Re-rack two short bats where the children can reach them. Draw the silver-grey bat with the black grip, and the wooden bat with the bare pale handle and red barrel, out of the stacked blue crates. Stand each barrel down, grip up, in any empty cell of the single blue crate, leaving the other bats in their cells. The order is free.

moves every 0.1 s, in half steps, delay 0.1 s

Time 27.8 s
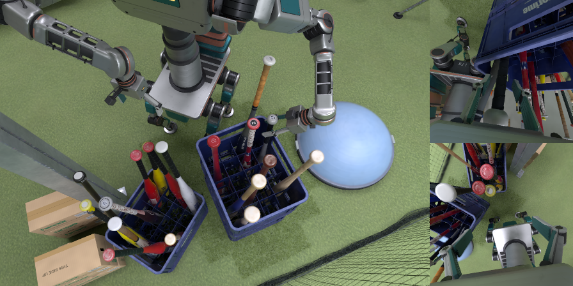C568 R422736385500600500407500537144e349642415 L547791388431571512475492403058e590718461

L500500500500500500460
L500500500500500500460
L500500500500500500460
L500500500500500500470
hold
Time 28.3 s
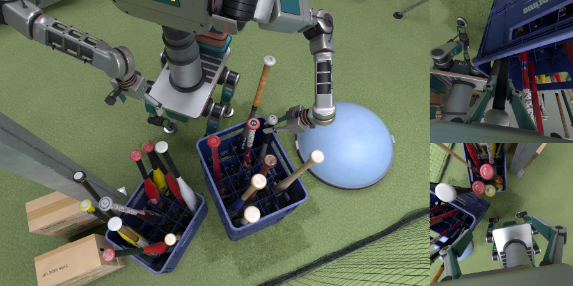C568 R422736385500600500407500537144e349642415 L547791388431571512475492403022e590718461

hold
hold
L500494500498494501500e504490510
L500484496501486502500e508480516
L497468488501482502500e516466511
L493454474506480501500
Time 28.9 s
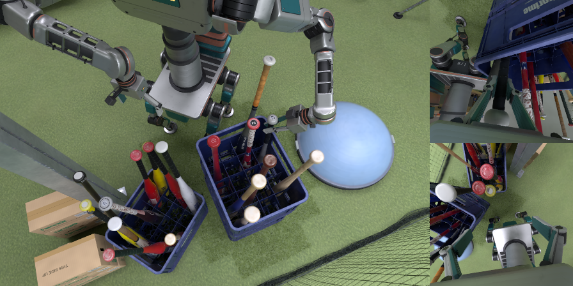C568 R422736385500600500407500537144e349642415 L548790388430571510479492403021e591716462

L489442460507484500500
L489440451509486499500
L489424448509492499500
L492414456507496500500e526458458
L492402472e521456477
